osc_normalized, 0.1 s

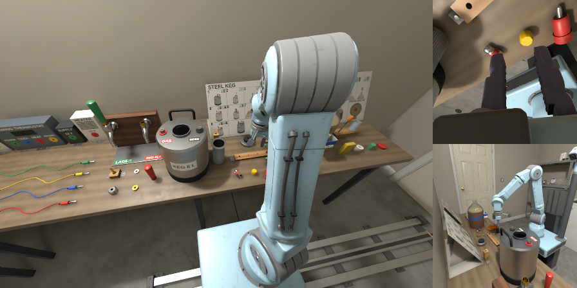R 438 -85 148, 0 0 -100, -45 -89 0, 27. Camera 18 170 633, 67 -13 -73, -19 -98 0

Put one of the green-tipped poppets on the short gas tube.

[-0.002, -0.105, -0.112, -0.003, 0.001, 0.048, 0.26]
